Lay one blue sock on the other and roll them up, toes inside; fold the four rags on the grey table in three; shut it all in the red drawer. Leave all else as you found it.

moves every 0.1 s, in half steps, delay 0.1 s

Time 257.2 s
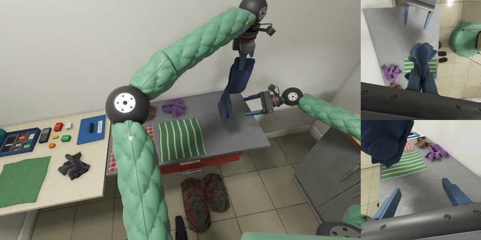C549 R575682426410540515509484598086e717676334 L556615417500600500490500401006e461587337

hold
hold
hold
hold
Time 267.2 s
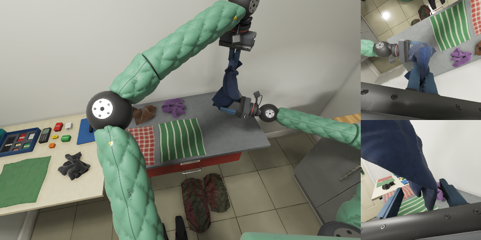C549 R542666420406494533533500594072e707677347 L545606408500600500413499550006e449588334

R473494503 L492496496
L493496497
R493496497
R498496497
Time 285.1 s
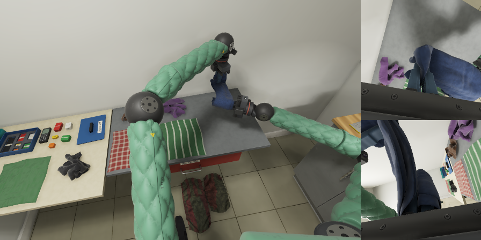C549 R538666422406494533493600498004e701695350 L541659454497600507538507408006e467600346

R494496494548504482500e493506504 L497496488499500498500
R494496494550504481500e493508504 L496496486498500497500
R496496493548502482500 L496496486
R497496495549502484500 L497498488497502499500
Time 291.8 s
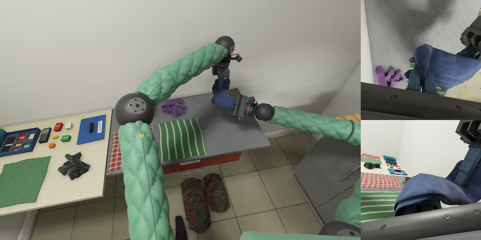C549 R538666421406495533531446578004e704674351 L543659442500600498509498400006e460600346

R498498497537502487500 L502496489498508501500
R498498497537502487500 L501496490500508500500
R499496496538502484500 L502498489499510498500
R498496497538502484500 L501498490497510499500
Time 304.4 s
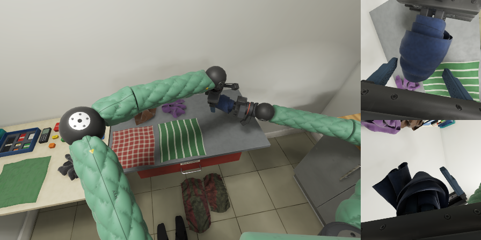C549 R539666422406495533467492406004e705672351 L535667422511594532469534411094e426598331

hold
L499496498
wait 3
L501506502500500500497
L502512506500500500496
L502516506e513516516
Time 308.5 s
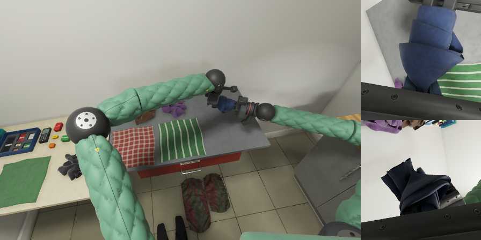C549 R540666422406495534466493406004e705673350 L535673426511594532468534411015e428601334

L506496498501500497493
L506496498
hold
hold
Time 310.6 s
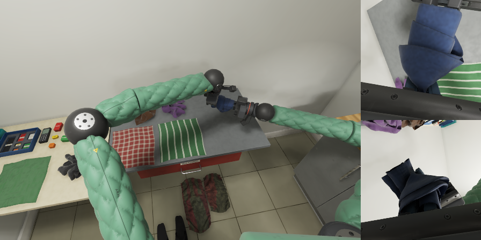C549 R539666422406495534466493406011e705674350 L534673426512594532468534412012e427602333

R501502490 L484494506
R502500489 L482494505e501506504
R502498489 L483494504
R501498490 L488494503
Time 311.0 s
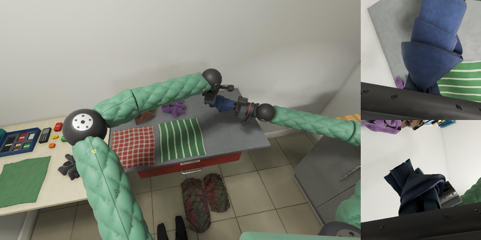C549 R540666421406495534467492406011e705673350 L532673427512594533468535412012e425602333

hold
hold
hold
hold
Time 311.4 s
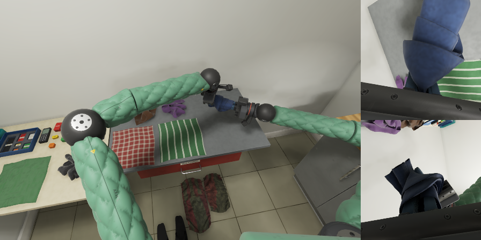C549 R540666421406495533467492406012e706673349 L531672428512594533469535412012e425602333

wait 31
R498500494500500500497
hold
hold
hold
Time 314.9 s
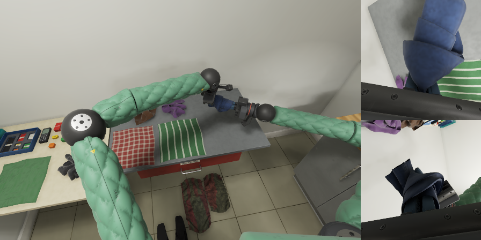C549 R540666421406495534467492406007e706673349 L531672428512594533469535412011e425602333

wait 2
R500496493 L493496500
L488496501
R500498493502500499500 L484494501
R500498493 L485494503
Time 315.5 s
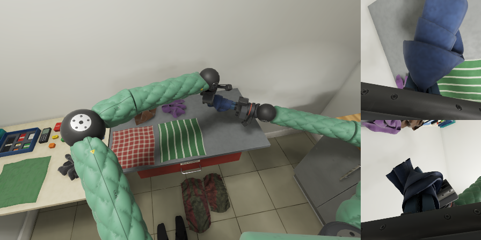C549 R541666421406495534467492406007e706673349 L530672428512594533469535412011e424602332

L487496502
R501498494 L488496501
R501498494 L487496502
R501496494 L486496500
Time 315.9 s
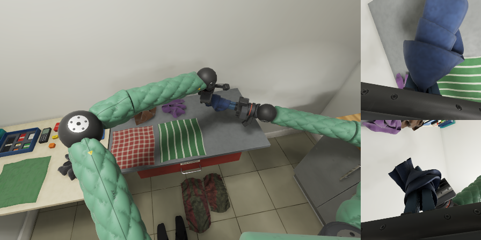C549 R541666420406495534467493406007e706672348 L527672429512594533469535412011e423602332

R501496494 L486496500
R501496494502500499500 L487496502
L493496500498498501500
hold
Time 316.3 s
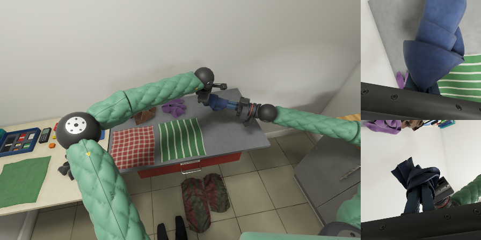C549 R542666420406495534467493406007e707671348 L524672430512594533469535412011e421603331

hold
R498498497
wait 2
L498496497
R497498495
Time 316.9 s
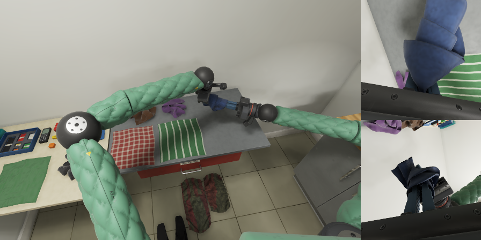C549 R542666420406495533467494406007e707671348 L524672430511594532469534411011e422603331

L498496497
hold
hold
L490496499502502499500
R499498496 L481496503
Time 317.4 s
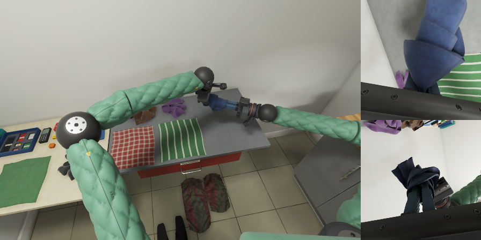C549 R542666420406495533467494406007e707671348 L524672430511594532469534411011e421603331

R501498497 L477496506
R501496497 L479496504
R502496496 L479496504
L477496506
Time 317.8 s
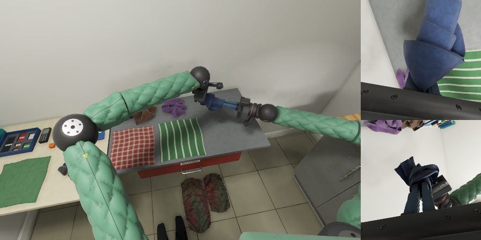C549 R542666420406495534467494406007e707670347 L520671431512594533469535412011e419604330

R499498496 L477498506
R501498497499502498503 L480498506
R506502498490508492500 L489504509498498501500
R513506498481512486500 L496510512497494502500
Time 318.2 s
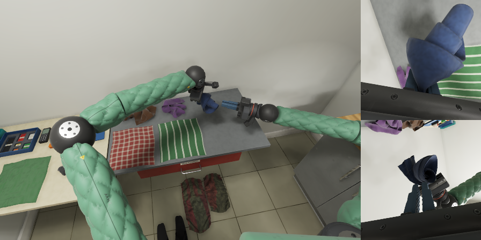C549 R543666420406496534466493406007e708670347 L515672433512594533469535411011e416605329

R516508499476514482500 L500514514497492502500
R513508498478516481500 L498514516497492499500e524512522
R513508498478516481500 L497514514496492501500
R514508500476516482503 L497514514496492501500
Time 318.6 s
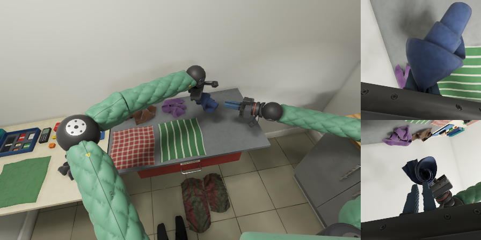C549 R547668421411513543455483412010e710665344 L515675437509595530473532409011e420606332

R515508497476514482500e494476506 L500514514496492501500e517516518
R515510497478514481500e494476509 L500514514496490501500e527518526
R517508496478514481500 L501512512497490502500
R517508496476514482500 L499514513497492502500
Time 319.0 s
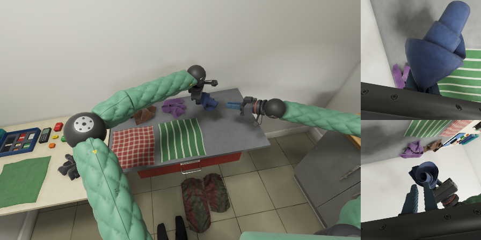C549 R550671421419533549443475422013e710660344 L515679441507596527479528406011e423607335

R518506498475516481500 L498514516496492501500
R515508497477516479504 L498516516496492501500
R513510494478516481500 L498518516496490501500
R511512491478514481505 L499522517496490501500
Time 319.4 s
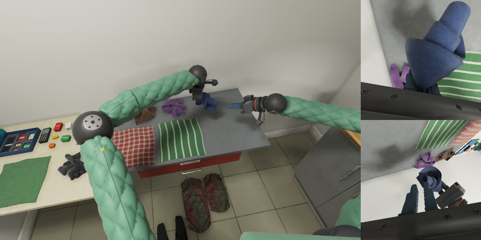C549 R554673421431552550431471434014e708657346 L515683444504597524484525404011e427610338

R509510489478514481500 L498524518496490501500
R508510490476514482500 L499526517494490499500
R508512490476516482500 L499524517494490499500
R508512490479516483503 L498522518493490500500
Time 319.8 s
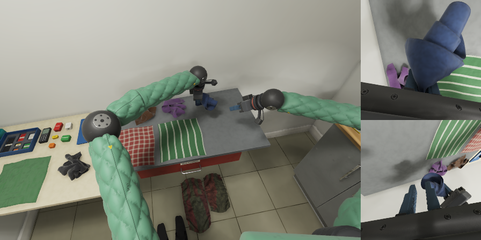C549 R557677419444569546420471447019e704654351 L515689449502598521491521403011e431614342

R509510489479514483500e476484526 L499522517493492500500
R508510487478514481500e473480528 L499524517496492501500
R508508487478514481500 L498524518496490501500
R508510487478514481504 L499524517494490499500
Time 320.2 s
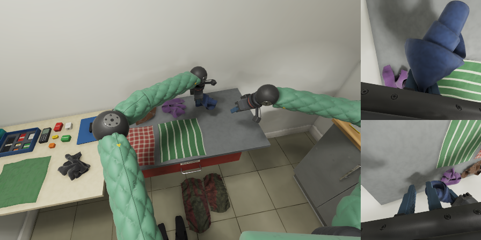C549 R559680418459583539411474462022e699649356 L515695453501599516498516401011e436618346

R509508489476516482500 L499526517494490499500
R508510487477514484500 L498524518496490501500
R508508487479514483500 L498522518494490502500
R507508486479514483504 L501522516494490502500
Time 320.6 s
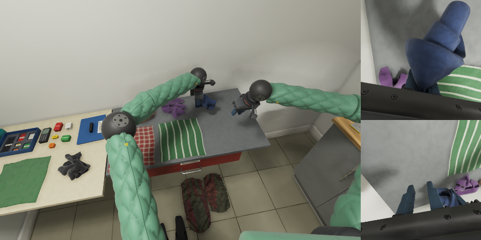C549 R561683415474593527405481476026e694646361 L515701458500599512505512401011e441623350

R504506485479514483500 L500520514496492501500
R499506484482512483500 L499514513496494498500
R497504485483512485500 L498510511496494498500
R496504483484512487504e469490523 L498510511494492499500
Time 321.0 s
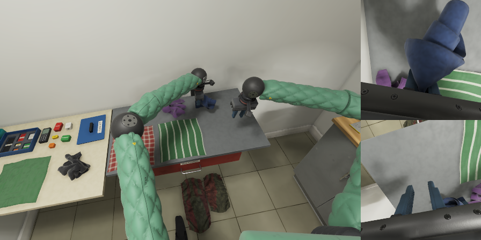C549 R562685413488598514401490488030e687644366 L515706462499600508511508401011e446628353

R499504484484510487500 L501510512496492501500
R499504484482510488500 L501510512496494501500
R498500489490506492500 L499506506
hold
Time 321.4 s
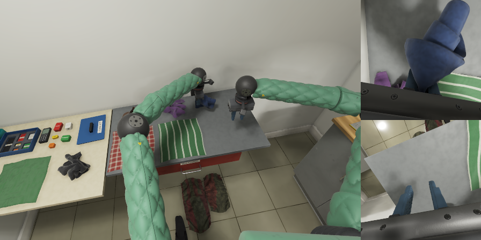C549 R562687410499600501400499497034e682641370 L515709465499600504516504401011e450632355

R498496497500500500500
hold
hold
hold
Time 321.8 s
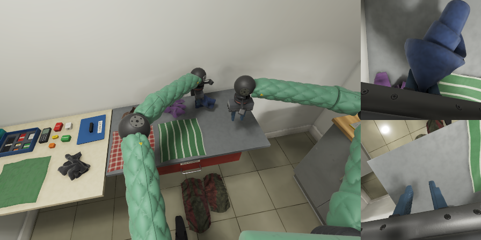C549 R562687409500600500400500498034e681641370 L515709465499600504516504401011e450632355

R500498500 L499498498
hold
R499496498
hold
R499496498 L499496498
hold
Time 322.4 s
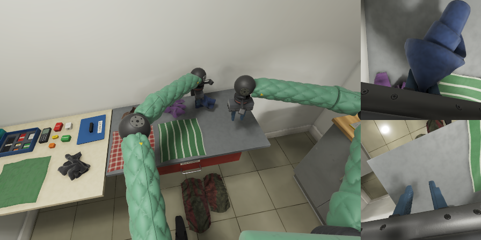C549 R562687410500600500400500498034e681641370 L515710465499600504516504401011e450632355

hold
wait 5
L498504501497498499500
L496514505496498498500
L496518508496498498500
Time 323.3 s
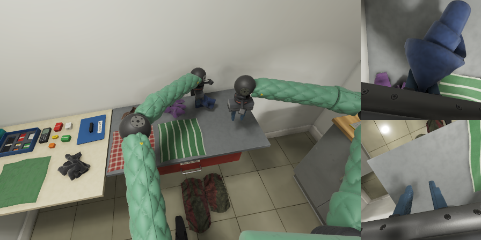C549 R562687410500600500400500498034e681641370 L515710466499600503516503401011e451633356

L496514508496498498500
L497512509497500499500
L496508512
L496506512
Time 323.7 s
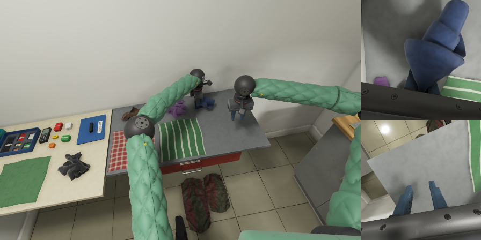C549 R562687410500600500400500498034e681641370 L515714468501600500516500401011e454638357

L496508512
L496508512
L497508514
L496508515
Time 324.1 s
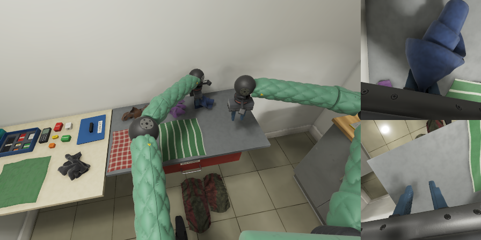C549 R562687410500600500400500498034e681641370 L514717472501600500516500401011e457641359

L496508512
L496508512
L495508511
L497510509
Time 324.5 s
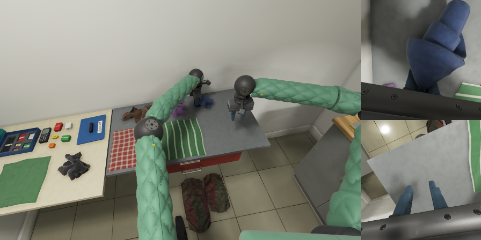C549 R562687410500600500400500498034e681641370 L513719476500600500516500401011e461644360

L495508511
hold
L499498498
hold
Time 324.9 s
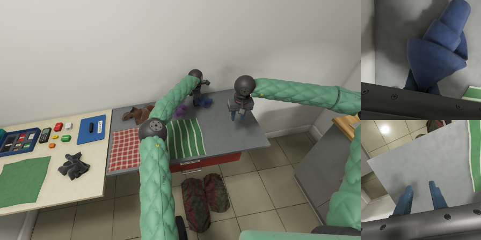C549 R562687410500600500400500498034e681641370 L513721478501600500516500401011e464647361

hold
hold
L499498498500500500510
L498496497500500500515
hold
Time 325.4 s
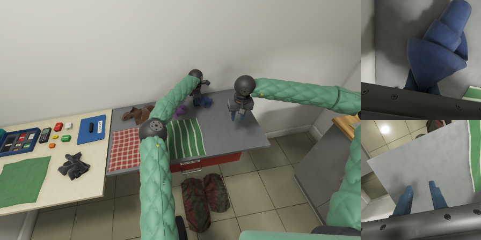C549 R562687410500600500400500498034e681641370 L513722478500600500516500401013e464647361

L498496497500498500517
hold
L499496496500500500506
L499494496
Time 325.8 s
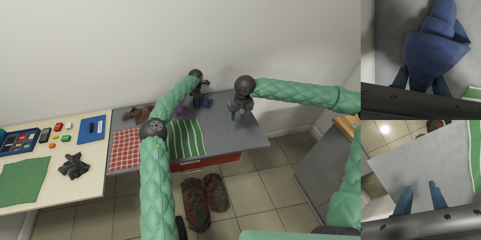C549 R562687410500600500400500498034e681641370 L513721478500600500517500401046e464647361

L498494497500500500507
hold
L498496497500500500506
hold
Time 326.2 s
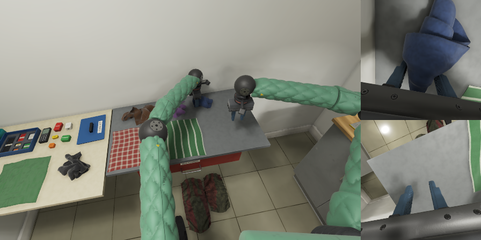C549 R562687410500600500400500498034e681641370 L513721478500600500517500401059e464647361

L499494496500500500507
hold
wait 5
L499494496
hold
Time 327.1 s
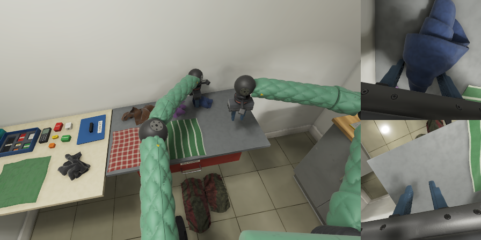C549 R562687410500600500400500498034e681641370 L513721478500600500517500401066e464647361

hold
hold
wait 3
L497482495501500502506
L495468496501500502512
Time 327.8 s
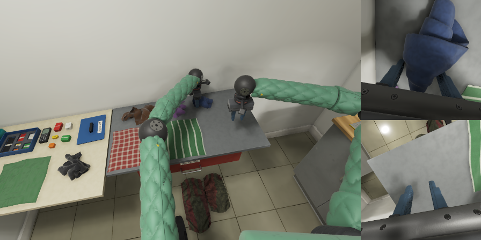C549 R562687410500600500400500498034e681641370 L513720478500600500517500401066e464647361

L495462496e527502504
L497464495e529500504
L494464494500498500497
L493460493500494500494
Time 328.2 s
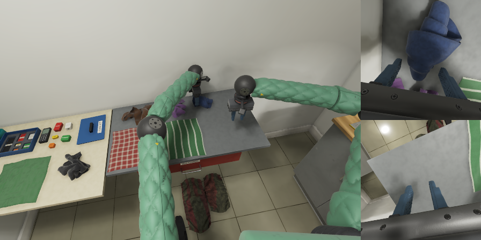C549 R562687410500600500400500498034e681641370 L512713478499600500517500401078e464642360

L493458493500492500500
L493460493500492500492
L491460494502494499500
L489458491502492499495
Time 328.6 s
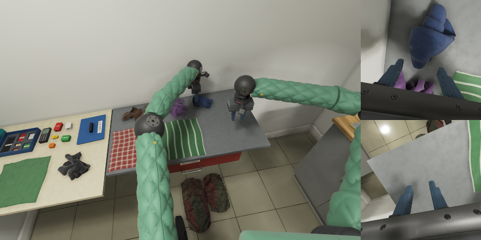C549 R562687410500600500400500498034e681641370 L511705477499600500522500403070e463637359

L481464482500482500500
L471470471500470500496
L468472466500466500500
L467472465500466500496
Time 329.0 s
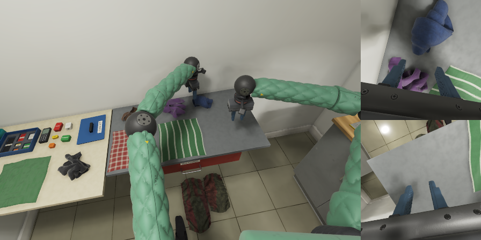C549 R562687410500600500400500498034e681641370 L506698473499600501538501408062e456631356

L468472466499466498500
L469472468499468498496
L468472466500468500500
L468470466500466500496e479480487
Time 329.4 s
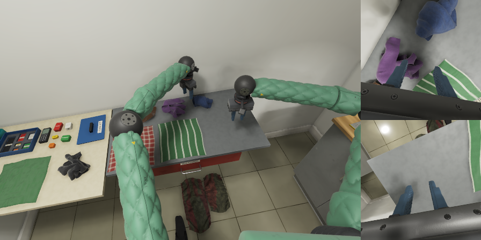C549 R562687410500600500400500498034e681641370 L500693466500600500560500420054e446624352

L468472466500466500500
L470472469500468500500
L481484479500480500500
hold
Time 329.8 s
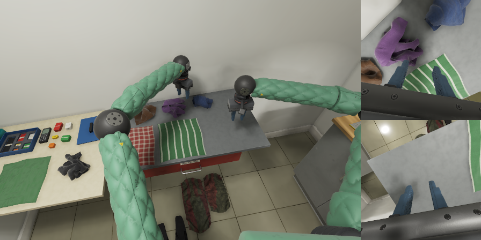C549 R562687410500600500400500498034e681641370 L493687460500600501578501437050e437616346

hold
L499498498
hold
hold
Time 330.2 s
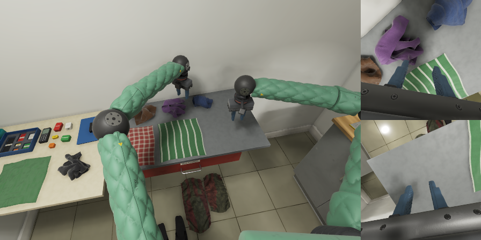C549 R562687410500600500400500498034e681641370 L493687460500600500578501438050e437616345

R490496492500510500500 L487494477500486500500
R481498489500518500500 L478492460500472500497
R476500485502520499500 L471490452500466500500
R477500484502522499500 L473492453499466498500
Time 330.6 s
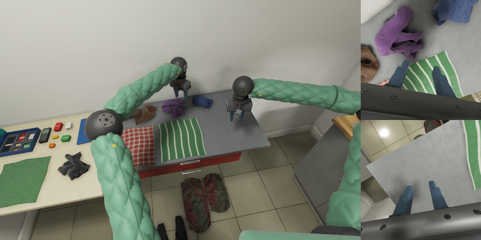C549 R560687409500600500400500507034e680641371 L490687454499600500586501449050e432613342

R481498486500522500500 L474494455499466498500
R479500487500520500500 L474492455500464500500
R478500486500520500500 L474492455500466500500
R478500486500522500500e480496513 L473492453500466500500e479486480
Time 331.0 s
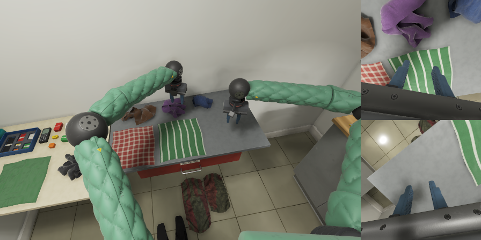C549 R555688406500600500403500522034e677640373 L484686445500600500596500474047e424608335

R478498486500522500500e479494512 L473492453500466500500e481482479
R479498487500520500500 L474492455500468500497
R479500487500520500500 L474494455499466498500
R479500487500520500500 L474494455499466498496
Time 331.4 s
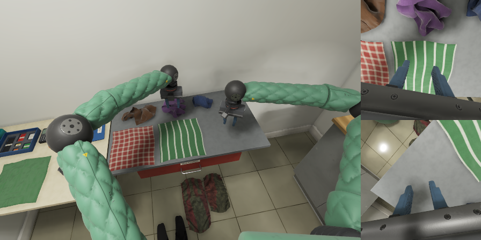C549 R551688403500600500408500538034e674638375 L479685435500600500600500499044e417601328

R478498486500520500500 L474492455500466500500
R478498486502520499500 L473492453500466500500
R478498486502522499500 L474492455500466500500
R478500486501522502497 L472494454498466501497e487486477
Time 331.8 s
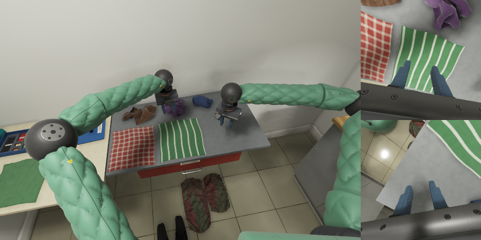C549 R546689401501600500415501552034e670637377 L473684425500600500597500526043e411597319

R479500487501520502500 L473492453498466501500e487486477
R479500487500520500500 L477492455499466498500e474504479
R476502485500522500500 L483500456499466498500e473510484
R472506483500520500500 L487510458500466500500e477516491
